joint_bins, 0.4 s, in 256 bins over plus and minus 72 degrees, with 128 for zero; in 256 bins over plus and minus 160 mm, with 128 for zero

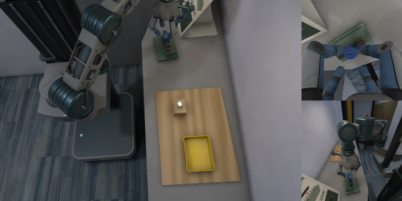R joints -47 -91 47 44 34 90 173, -159 481 134, 0 0 -100, 35 -94 1, 55, tips 0 -37 158, 37 0 158, 0 37 158, -37 0 158. Torso joints 556. Base. Camera 484 412 810, -41 -3 -91, 6 100 -6

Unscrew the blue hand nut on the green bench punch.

135 119 144 112 144 128 113 88 128 128 128 128 128 128 128 128 128 128 128 128 132 128 128 128
